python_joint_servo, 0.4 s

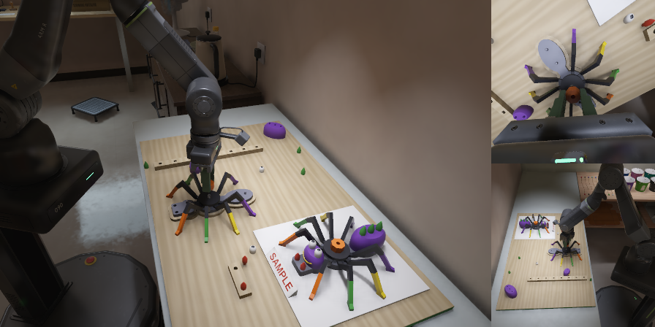R joints -16 44 98 -1 39 -166, 509 58 893, 0 -1 -100, 4 -100 1, 26. Torso joints 503. Base. Camera 708 -548 1399, -14 81 -57, 98 19 2
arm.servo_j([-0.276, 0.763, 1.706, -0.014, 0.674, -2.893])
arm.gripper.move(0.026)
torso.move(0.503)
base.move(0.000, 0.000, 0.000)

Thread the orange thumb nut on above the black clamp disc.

arm.servo_j([-0.280, 0.801, 1.704, -0.003, 0.635, -2.910])
arm.gripper.move(0.001)
